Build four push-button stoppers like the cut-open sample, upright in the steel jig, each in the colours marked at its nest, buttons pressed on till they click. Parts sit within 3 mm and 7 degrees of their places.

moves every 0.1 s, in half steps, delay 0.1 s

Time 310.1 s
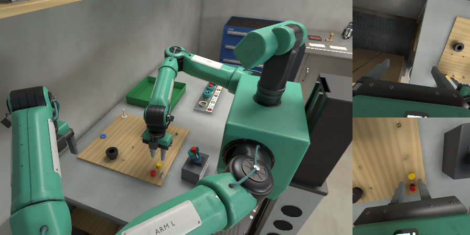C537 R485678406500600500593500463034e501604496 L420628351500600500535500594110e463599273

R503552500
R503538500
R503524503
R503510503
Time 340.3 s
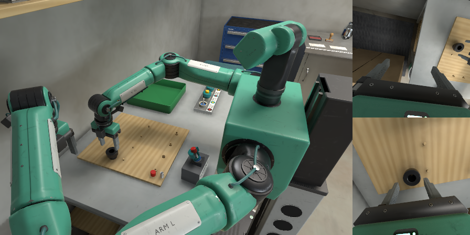C537 R430674419500600500593500463064e496606486 L420628351500600500535500594110e464599273

hold
hold
hold
R504516501
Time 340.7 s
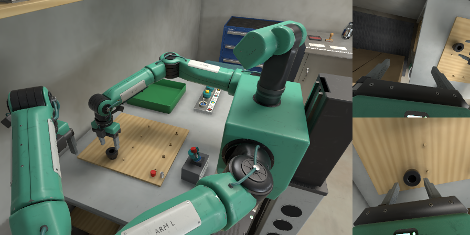C537 R430674420500600500593500463064e496606486 L420628351500600500535500594110e464599273

R506534500
R506544500
R503542500
R503530500
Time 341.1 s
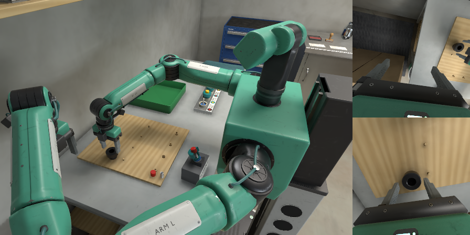C537 R431681420500600500593500463064e496611486 L420628351500600500535500594110e463599273

R503518500
hold
R503500503
hold
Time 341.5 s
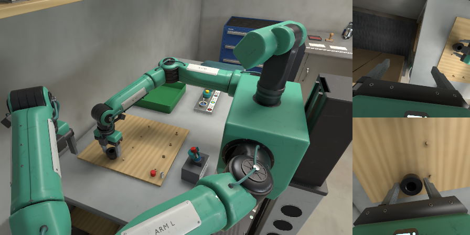C537 R431685419500600500593500463064e496612486 L420628351500600500535500594110e463599273

hold
R502498501500500500480
hold
R503498500
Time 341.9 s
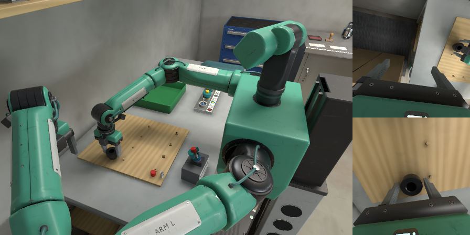C537 R431685420500600500593500463053e496612486 L420628351500600500535500594110e464599273

hold
R503494500
R502476501
R505454504
R517428514e512458520
